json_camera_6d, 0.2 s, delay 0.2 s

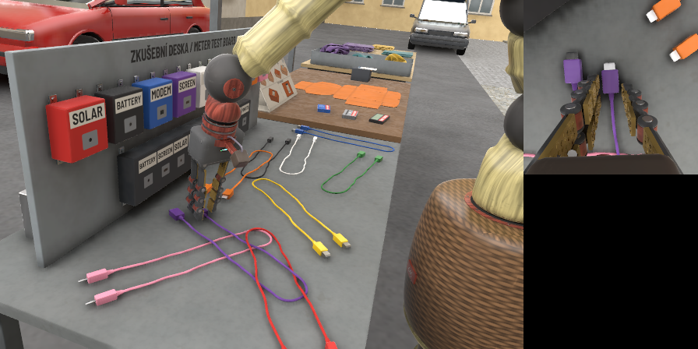R -118 62 855, -22 81 55, 77 -20 61, 27. Base. Camera 435, 8 -91 -39
{"arm": {"position": [-0.118, 0.062, 0.855], "rotation": [-0.599, -0.553, 0.579, 0.770, -0.199, 0.606], "gripper": 0.027}, "base": [0.000, 0.000, 0.000]}

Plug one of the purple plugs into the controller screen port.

{"arm": {"position": [-0.118, 0.066, 0.856], "rotation": [-0.599, -0.553, 0.579, 0.770, -0.199, 0.606], "gripper": 0.027}, "base": [0.000, 0.000, 0.000]}
